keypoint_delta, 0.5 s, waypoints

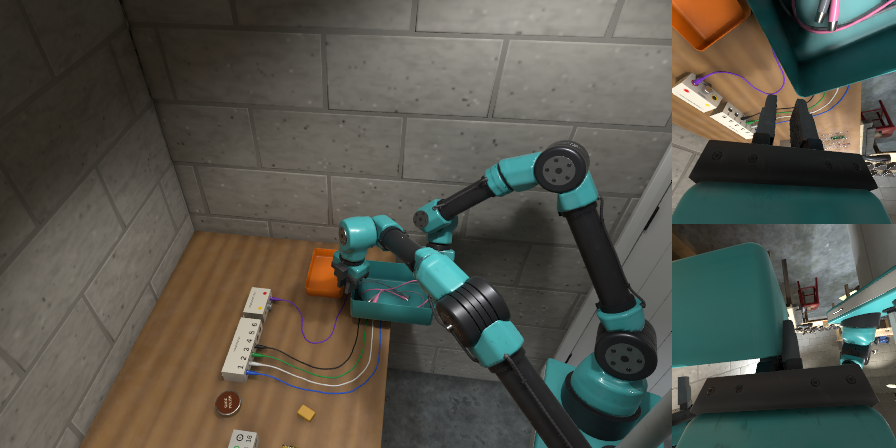R 267 1081 893, -10 77 -63, 99 1 -15, 3. L 7 1026 847, -13 99 -8, 70 4 -72, 20. Camera 2021, -2 68 73, 100 2 0

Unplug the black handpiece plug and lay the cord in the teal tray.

R501500500502499500493499501 L376527403427487500464485521
